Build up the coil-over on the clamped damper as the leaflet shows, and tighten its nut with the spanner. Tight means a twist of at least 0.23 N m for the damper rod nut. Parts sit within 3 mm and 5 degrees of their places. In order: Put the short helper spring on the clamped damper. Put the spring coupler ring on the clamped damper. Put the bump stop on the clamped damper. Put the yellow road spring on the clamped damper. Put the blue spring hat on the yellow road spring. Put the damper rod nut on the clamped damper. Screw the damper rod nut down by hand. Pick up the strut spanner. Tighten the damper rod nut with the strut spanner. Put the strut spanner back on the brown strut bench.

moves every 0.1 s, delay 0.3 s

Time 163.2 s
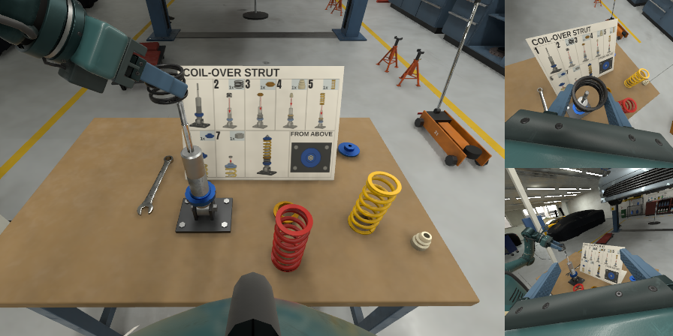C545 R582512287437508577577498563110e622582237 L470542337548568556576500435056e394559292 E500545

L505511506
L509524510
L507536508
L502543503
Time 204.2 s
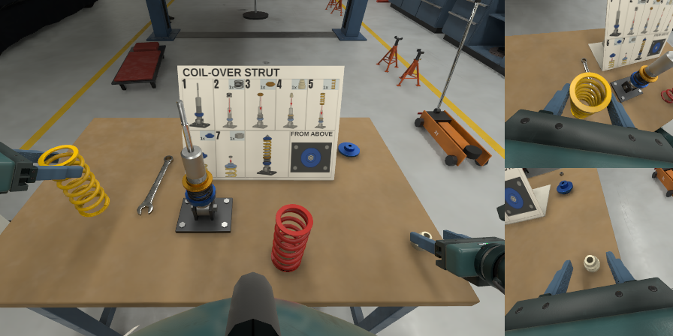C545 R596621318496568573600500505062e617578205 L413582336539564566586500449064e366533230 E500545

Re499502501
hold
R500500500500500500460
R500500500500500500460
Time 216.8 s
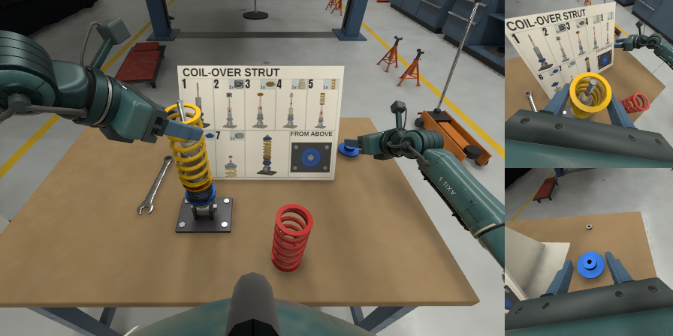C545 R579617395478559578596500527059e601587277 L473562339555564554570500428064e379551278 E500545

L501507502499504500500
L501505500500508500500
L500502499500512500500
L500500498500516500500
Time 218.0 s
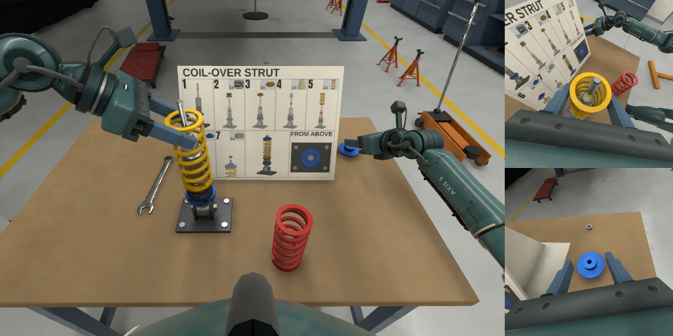C545 R579617395478559578596500527059e601587278 L473565339573564524532499405064e380554279 E500545

L501505500500500501519
hold
L501504500500500501500
hold
hold
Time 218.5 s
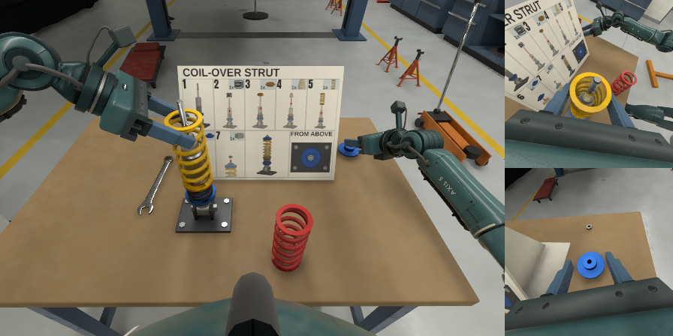C545 R579617395478559578596500527059e601587278 L473566339573564523531499405067e380555279 E500545

hold
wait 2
R497508506 L487497496
R495515511 L473494492
R495516510 L463492490500498500500
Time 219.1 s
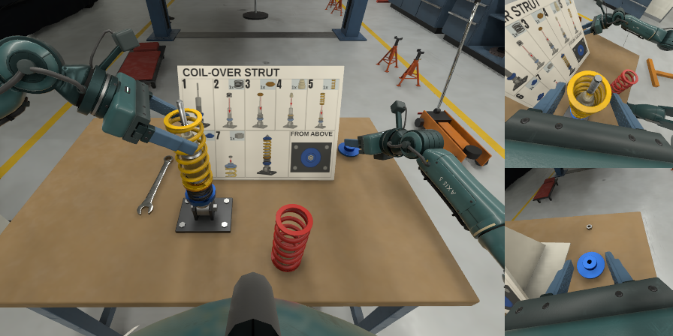C545 R579617395478559578596500527059e601587278 L474567339573565523531499405083e380555279 E500545

R497513507500500500460 L460491491499496500500
R499509503500500500460 L466491497499490500500
R500503501500500500460 L473492506500485501500
R500500500500500500460 L478493510500482501500
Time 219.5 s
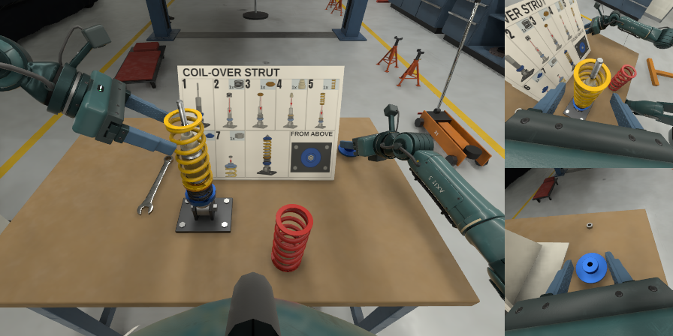C545 R577622398478559578596500527059e597588281 L463564336572565524532500405083e375552270 E500545

R500500500500500500464 L480493512500482500500
L481493512501482500500
L481493511501481500500
L480493511500481500500
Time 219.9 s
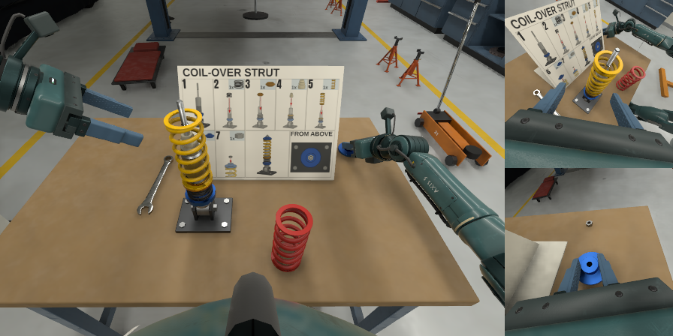C545 R577624399478559578596500527031e595588282 L450561338566565538551499414083e370548260 E500545

L479493511500482500500
L480494511500482500500
L480494511500481500500
L479493510500481501500
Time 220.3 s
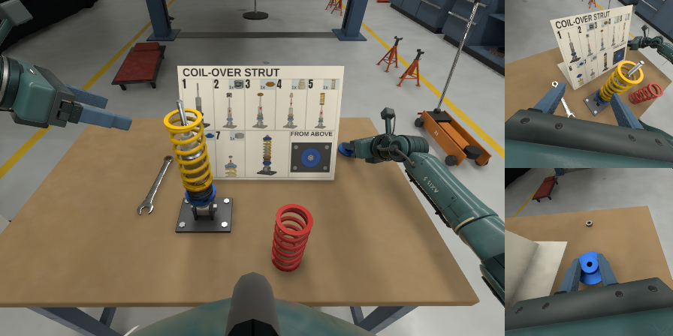C545 R577624399478559578596500527031e596588282 L440557344551565557575500434083e368544256 E500545

L479493510501482501500
L480493510501482500500
L480493510500482500500
L479493509500482500500
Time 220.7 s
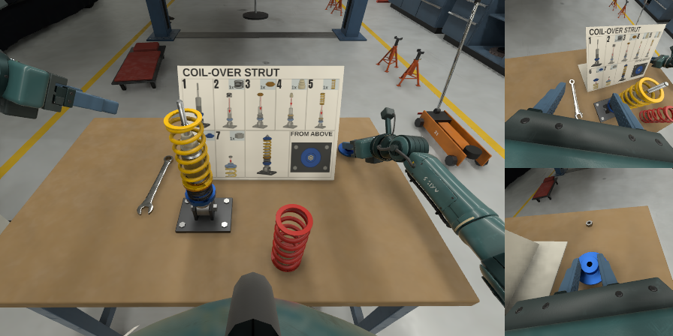C545 R577624399478559578596500527031e596588282 L433555348535565568589500455083e368544256 E500545

L480494508500482500500
L484495507500486500500
L489496505500490500500e501496505
L494498502e500496501
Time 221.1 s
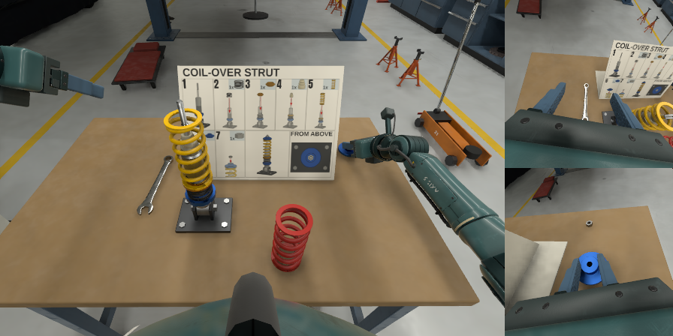C545 R577624399478559578596500527031e596588282 L423552352515565575598500481083e369544258 E500545

L498499500501498501500
hold
L501500500500500500500
R500498500
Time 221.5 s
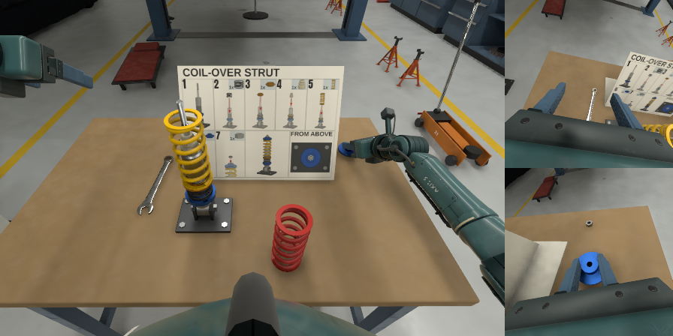C545 R577624399478559578596500527031e595588282 L418550354503564576600499496083e369543261 E500545

R500487500 L500500500
R499472499
R499460496500498500500
R497453492500496500500
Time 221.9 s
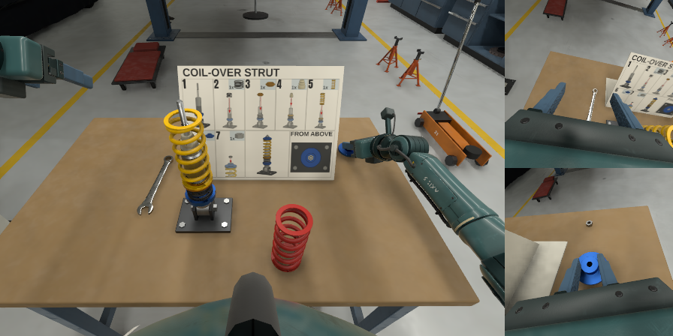C545 R577624399478559578596500527031e596588281 L418550354502564577600500497083e369543261 E500545

R497450488500495500500
R496450485500494500500
R496450485500493500500
R496452485500492500500
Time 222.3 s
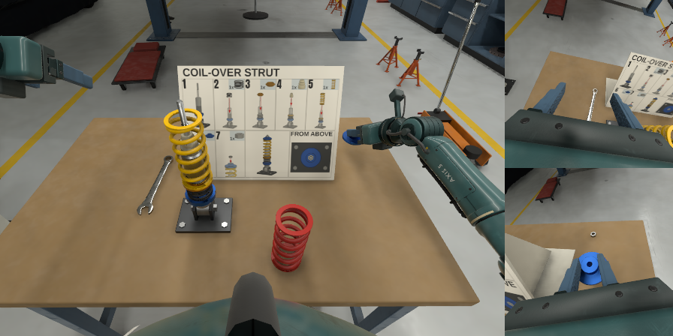C545 R576608397476559577595500530031e601584281 L418550354502564577600500497083e369543261 E500545

R496451485500493501500
R496451485500493501500e508485504
R496451485500493500500
R495451484500493500500
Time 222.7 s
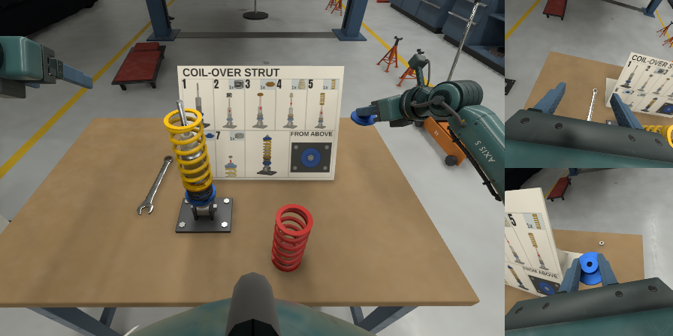C545 R574584390467559574591500541031e609575280 L418550354502564577600500497083e369543261 E500545

R492452482500493500500
R487455480500492500500
R481459476500492500500
R475464473500491500500
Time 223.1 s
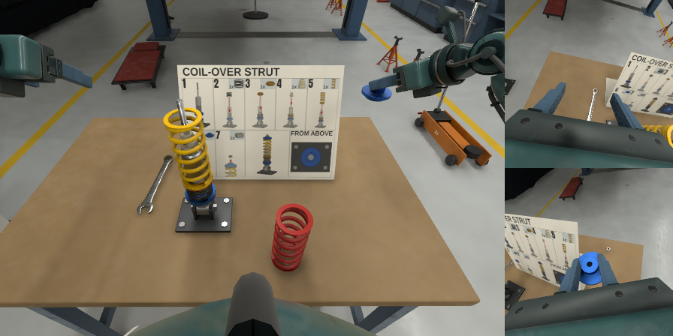C545 R572562383460559570587500550031e612567282 L418550354502564577600500497083e369543261 E500545

R470471471500491500500 L500500500
R465478469500491501500
R461486468500492501500
R459492468500492500500
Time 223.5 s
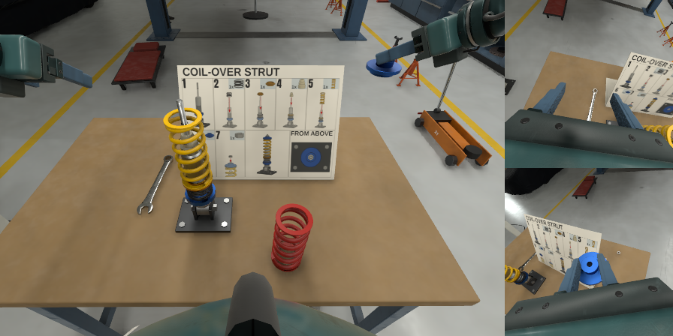C545 R565546373453559565581500559031e612562284 L418550354502564577600500497083e369543261 E500545

R457497468500492500500e491505507
R457499469500493501500
R458500469499493501500
R458500468499493500500
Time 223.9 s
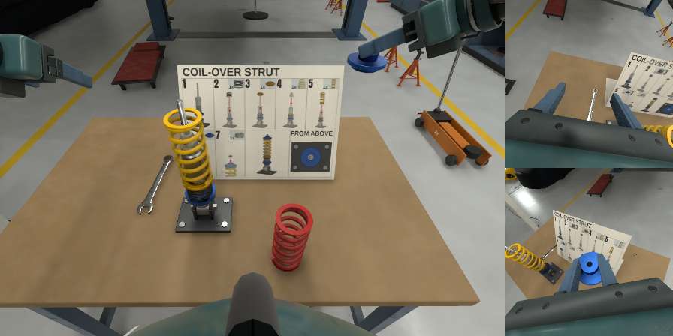C545 R548539359445559559573500569031e611561286 L418550354502564577600500497083e369543261 E500545

R458499468500493500500
R458500469500493500500
R458500469500493500500
R458499469500492501500
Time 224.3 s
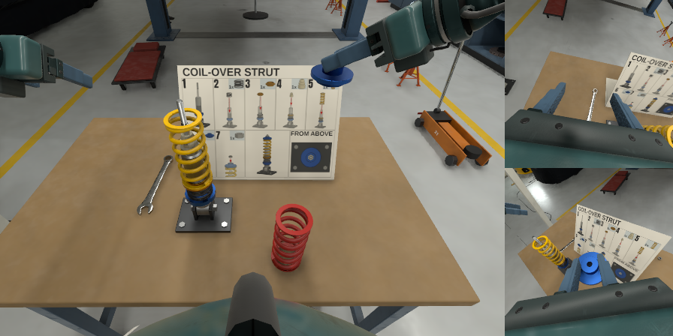C545 R529539346439559553565500576031e606563290 L418550354502564577600500497083e369543261 E500545

R457500471500492501500
R455501477500492500500
R454502492500492500500
R457502507500492500500
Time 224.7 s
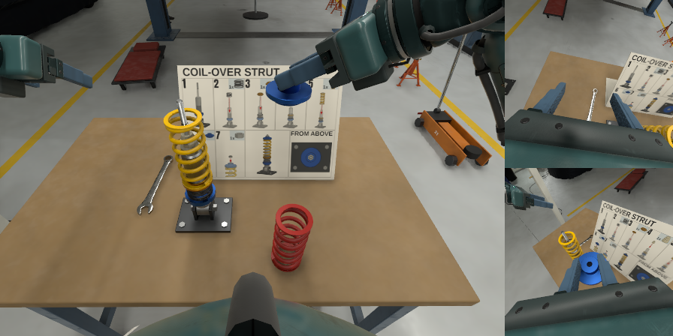C545 R511539332434559546557500582031e598562297 L418550354502564577600500497083e369543261 E500545

R468502515500494500500
R480502516500496501500
R491501510
R498500504
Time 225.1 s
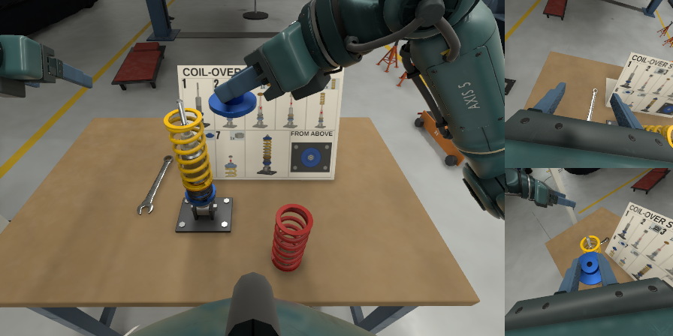C545 R489540329428559537546500589031e581560306 L418550354502564577600500497083e369543261 E500545

hold
hold
hold
hold
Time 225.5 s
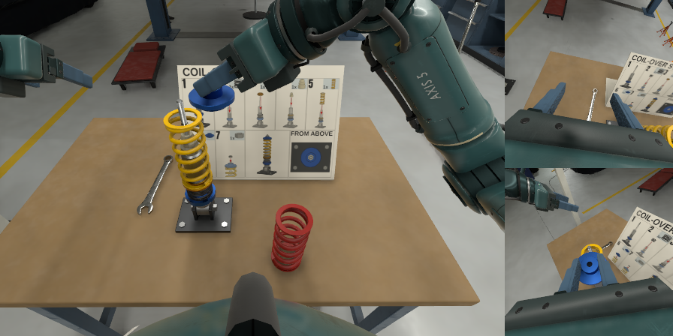C545 R485541333427559535543500590031e580560306 L418550354502564577600500497083e369543261 E500545

hold
R490501504
R481501509e481500505
R476502511
R476502511
R478501510501500500500
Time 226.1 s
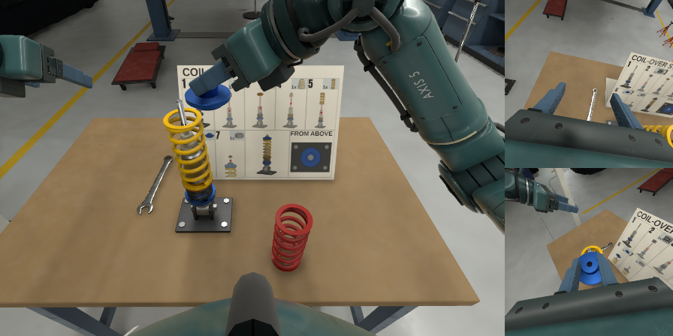C545 R481541335427559535543500590031e576560307 L418550354502564577600500497083e369543261 E500545

R482501508
R489504504
R497506502
R501507500
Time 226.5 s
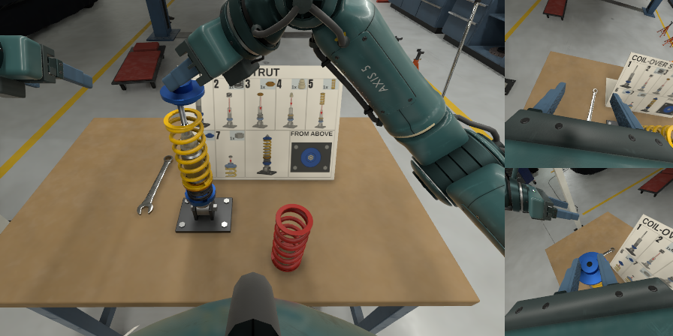C545 R472542339427559535543500590031e569559309 L418550354502564577600500497083e369543261 E500545

R501507499
R500504500
hold
hold
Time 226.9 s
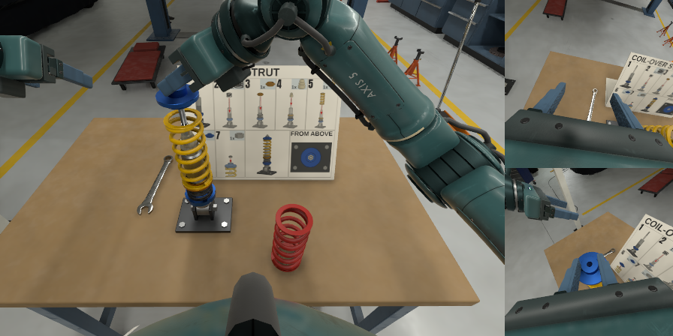C545 R471545339427559535543500590031e568560309 L418550354502564577600500497083e369543261 E500545

hold
R500505499
R500511499
R500513500
R500511500500499500500
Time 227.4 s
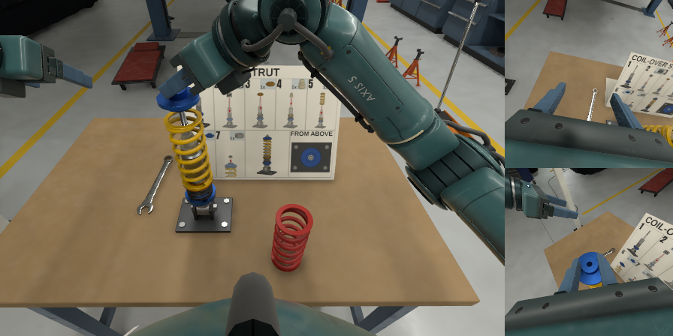C545 R471545340427559535543500590031e568561309 L418550354502564577600500497083e369543261 E500545

R500509500500496500500
R500507500500492500500
R500504500500489500500
R500503500500486500500
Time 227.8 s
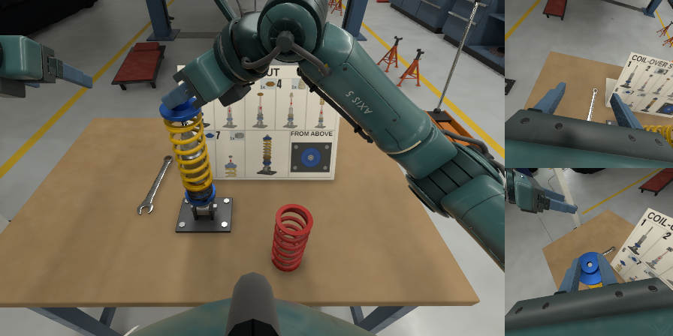C545 R471551339427559534542500591031e569565307 L418550354502564577600500497083e369543261 E500545

R500504500500484500500
R501506501500485499500
R501507501501487499500
R501509501501490498500
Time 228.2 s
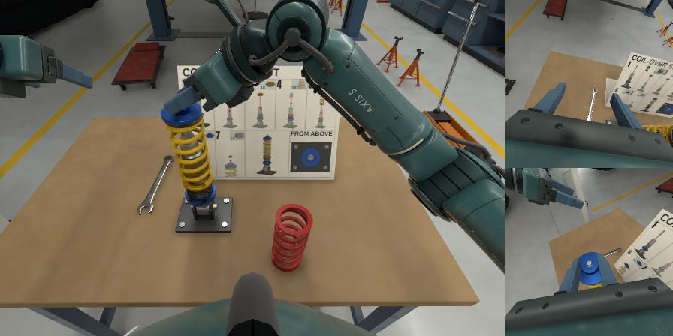C545 R470552339422558522527500596031e570565307 L418550354502564577600500497083e369543261 E500545

hold
hold
hold
R500505501 L505503499500505499503
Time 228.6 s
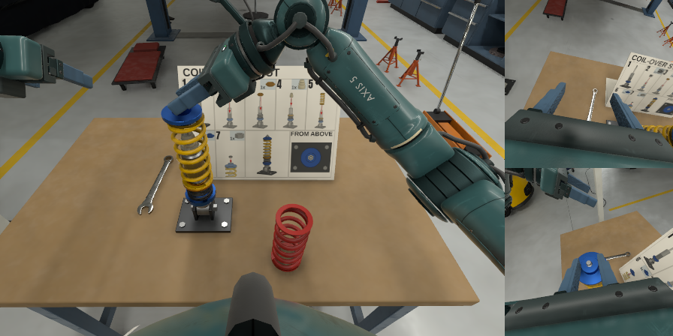C545 R471552339418557506507500600031e569565307 L418550354502564577600500497083e369543261 E500545

R500503501 L511505497501510499500
R500500501 L515506494502513499500
R500498501 L519508493503516498500
L520509492503518498500
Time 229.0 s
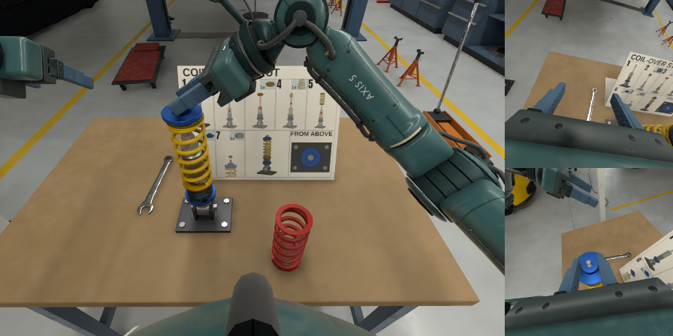C545 R471552339418557505507500600031e569565307 L419550354505564577600499494086e369543260 E500545

R500498501500500500500 L520509491502518498500
L520509491502517498500
L520509491503517498500
L520509490503518498500
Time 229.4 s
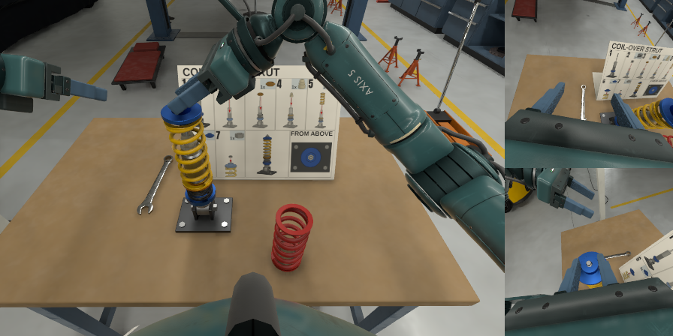C545 R471552339419559505506500600031e569564308 L427553351524561576596498471086e367543254 E500545

L519508490502518498500
L519508491502518498500
L519509490503518497500
L520509489503517497500
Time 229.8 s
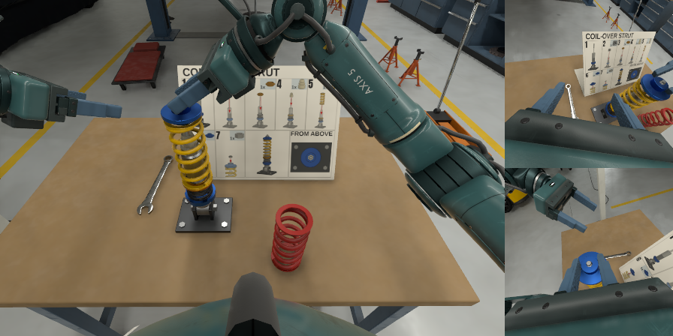C545 R470552339419559505506500600031e568564308 L436557346545557569585497447086e366542250 E500545

L519509490502517498500
L519509490502518498500
L519508489503518498500
L520508489503517498500
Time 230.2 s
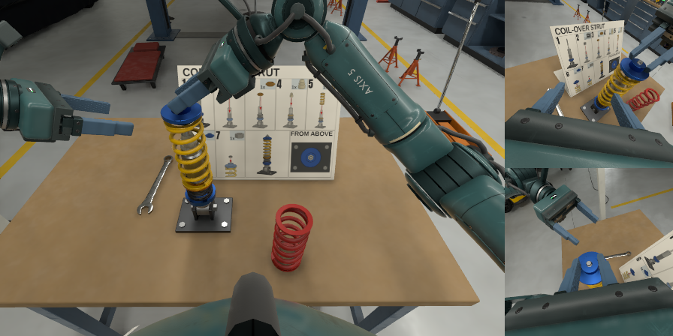C545 R470552339419559505506500600031e569564308 L444561342564552557567497426086e366544250 E500545

L521509491503517498500
L527510496502514499500
L531510501502510499500
L531509505501506499500e511512525
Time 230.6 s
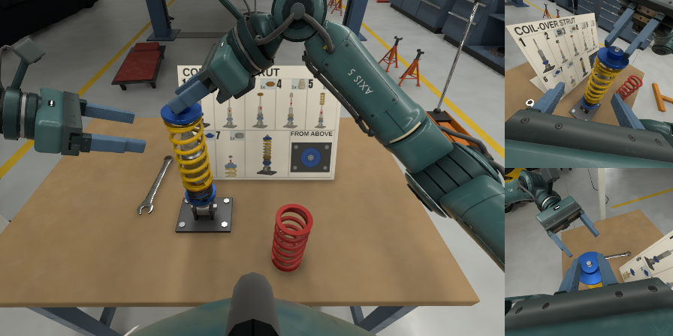C545 R470552339419559505506500600031e569564308 L453565337578548539546498411086e368547254 E500545

L527507507
L524505507
L520505506
L511503504
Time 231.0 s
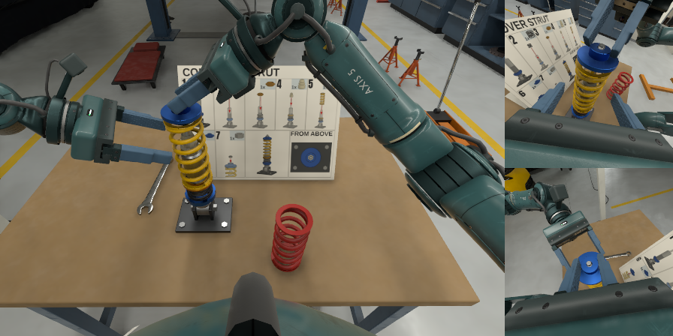C545 R470552339419559505506500600031e568564308 L465569337585546527530500405086e372554264 E500545

hold
hold
hold
hold
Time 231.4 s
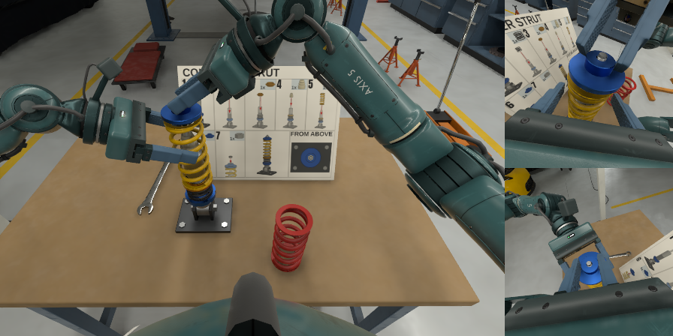C545 R470552339419559505506500600031e568564308 L474571339585546527530500405086e376557271 E500545

L500500501
L499500502500500500460
L499500502500500500460
L500500501500500500460
L500500500500500500460
L500500500500500500460
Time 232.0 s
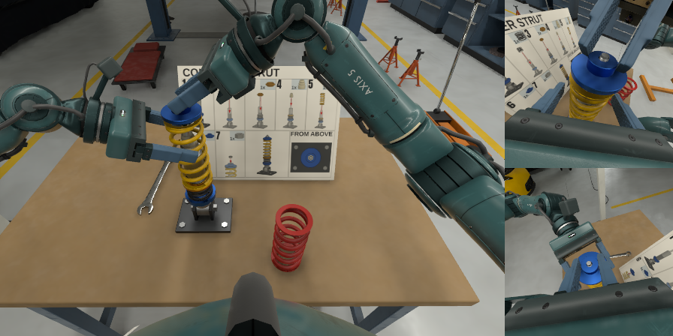C545 R470552339419559505506500600031e569564308 L473571340585546527530500405082e376557271 E500545

L500500500500500500490
L500500500500500500490
L500500500500500500490
hold
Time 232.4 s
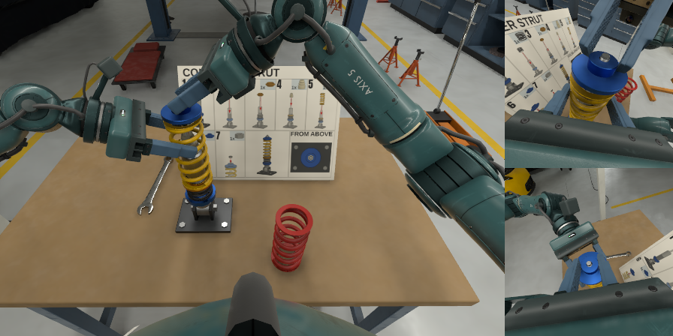C545 R470552339419559505506500600031e569564308 L473571340585546527530500405064e376557271 E500545

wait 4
L501500499
hold
L501500498
R500501501500501500500
R500502501500502500500
R500503501500504500500
R500503501500505500500
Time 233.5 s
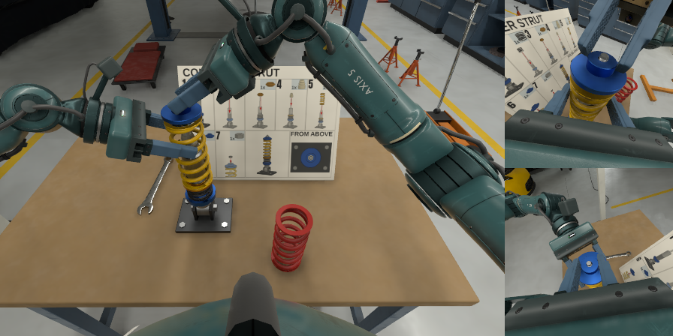C545 R470552339419559505506500600031e569564308 L474571340585546528531501405064e376557270 E500545

R500502501501505500500
R500502501500505500500
R500502501500505500500
R500502501500506501500
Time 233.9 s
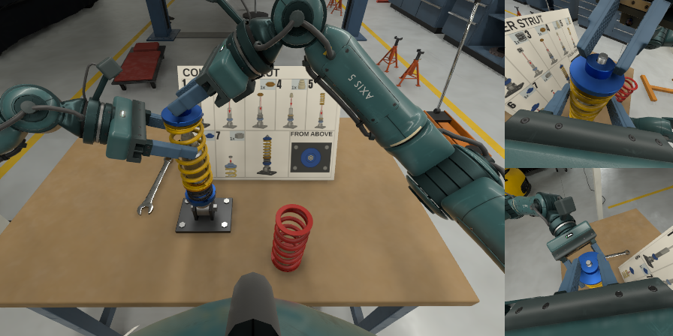C545 R470553339420559509512500599031e570565307 L474571340585546528531501405064e375557270 E500545

R500503501500506501500
R500503500500505500500
hold
R500502500
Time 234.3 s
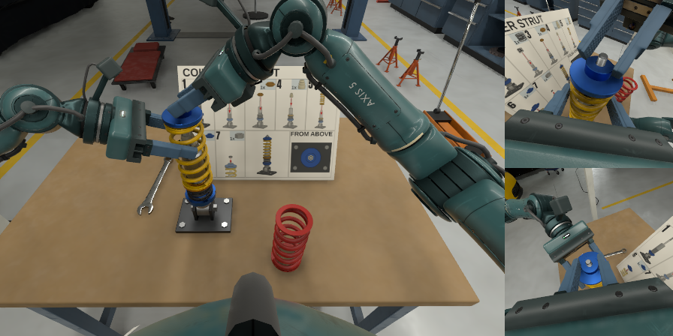C545 R471554339421559515519500598031e570565307 L474571340585546528531501405064e376557270 E500545

hold
hold
R500502500500500500517 L500500500499500500520
hold
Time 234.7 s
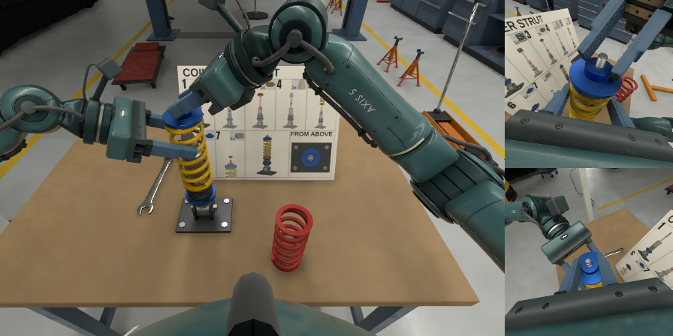C545 R471554339421559519523500597031e571566306 L474571339585546528530501405064e375557270 E500545

R500501500
hold
L500500500
hold
R506497498 L494499498
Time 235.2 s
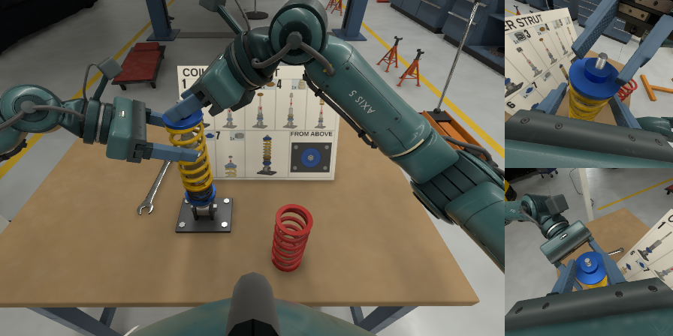C545 R471555339421559519523500597048e571566306 L474571339585546527530501405083e376557270 E500545

R518492496 L483497494
R530489495500501500497 L473495491
R538489495500502500500e525500493 L466493491500498501500
R542496501499504499500 L462491493498495502466
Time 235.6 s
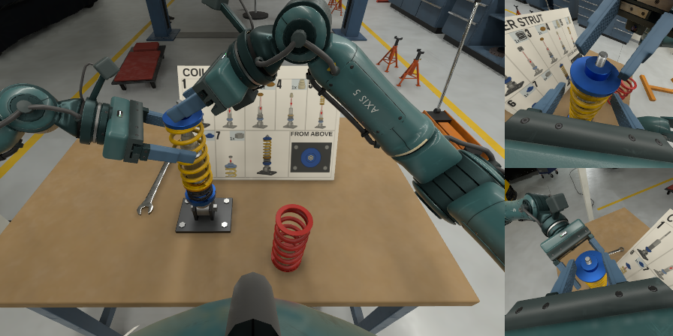C545 R473554339421559519523500597048e572566306 L472571339585546527530500405084e375557270 E500545

R545506510499508500500 L461489496497491503500
R547513516500510500500 L465487500497487504500
R547516519500511500500 L471487502497485505500
R546517520500512500500 L473487504496485505500
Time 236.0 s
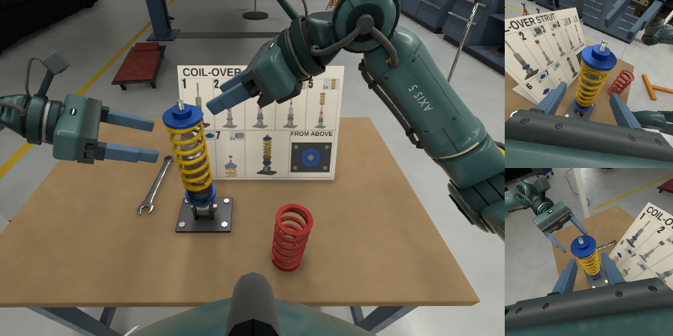C545 R490550338423559523529500596045e583566303 L456567335582548531536500407076e369551258 E500545

R546518520500512500500 L474488505496485505500
R546518520500512500500 L474488505496485505500
R547518520500512500500 L473487504496485505500
R547518520500512500500 L473487504496485505500
